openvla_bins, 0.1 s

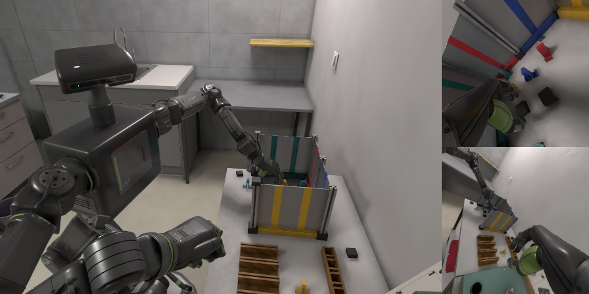R -34 210 548, 23 69 69, 63 -64 43, 17, tips 15 31 124, 24 63 125, 6 63 125, -10 40 66, -21 40 59. L 211 157 1240, 2 74 67, -100 -4 8, 47, tips 15 -15 124, 23 -78 125, 6 -78 125, -10 -40 66, -21 -39 60. Base. Camera 793, 0 -87 -50

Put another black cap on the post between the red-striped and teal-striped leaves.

128 128 128 128 128 128 47 128 128 128 128 128 128 128 128 128 128 128 128 128 128 128 128 130 129 129 128 129 122 128 126 128 128 130 128 128 130 128 128 128 128 128 128 128 128 128 128
